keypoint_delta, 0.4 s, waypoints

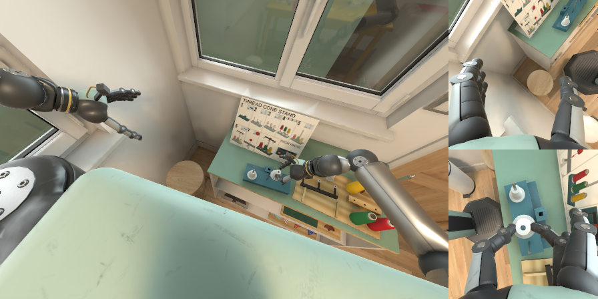R 264 672 270, -44 87 24, 49 1 87, 22, tips 0 -20 145, 23 82 144, 0 19 146, -23 78 145. L -301 373 354, 52 75 41, 20 36 -91, 126, tips 0 76 145, 23 -74 147, 0 -74 147, -23 -74 147. Base. Camera 837, 0 86 51, 100 0 0

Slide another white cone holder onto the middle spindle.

R477508508509500512494500487t500509497i500500500m500487496r500500500 L499500501 B500500500
